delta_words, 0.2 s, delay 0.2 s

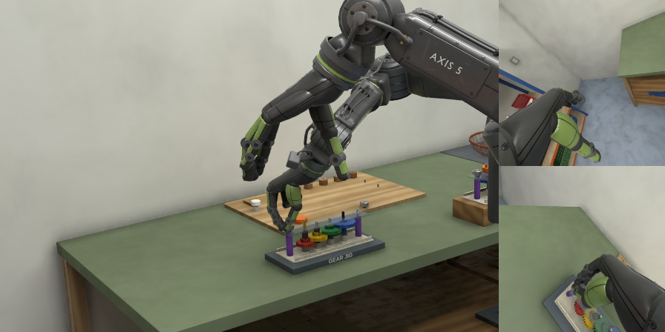R 42 576 1625, -2 100 -1, -78 -1 62, 0, tips 24 41 121, 23 53 124, 6 60 125, -10 43 56, -22 42 51. L 47 294 1040, 0 100 0, 94 0 -34, 96, tips 15 12 123, 21 -106 124, 4 -106 125, -13 -107 122, -28 -104 102. Base. Camera 1517, -2 26 96, 100 6 0

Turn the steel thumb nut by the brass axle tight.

R right 5 away 4 cw 14 tipright 1 open 1t494512495i499494498m499487495r500499500l500500500 L right 2 up 1 away 1 tipaway 0 B500500500
